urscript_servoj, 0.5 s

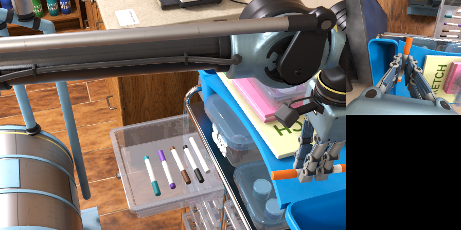R joints -80 13 89 -1 90 -1, 377 639 1058, 0 -1 -100, -99 15 0, 14. Camera 758 280 1592, -72 21 -67, 29 96 0
servoj([-1.3943, 0.2204, 1.5508, -0.0172, 1.5738, -0.0240])
rq_move(225)

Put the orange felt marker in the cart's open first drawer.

servoj([-1.4408, -0.0242, 1.5676, -0.0143, 1.5745, 0.3433])
rq_move(237)
